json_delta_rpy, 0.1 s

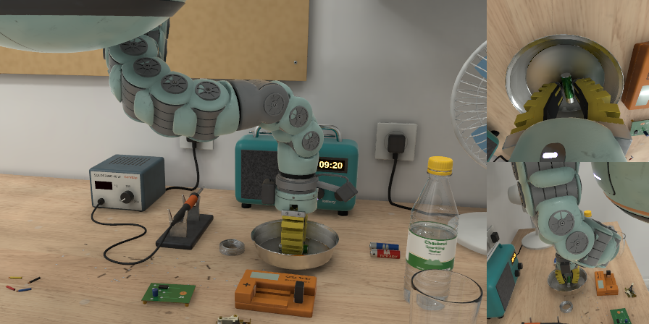R 259 -246 32, 0 1 -100, -100 1 0, 19. Camera -524 -324 393, 94 20 -27, 21 -98 0

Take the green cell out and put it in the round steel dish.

{"arm": {"grip": 0.27}}
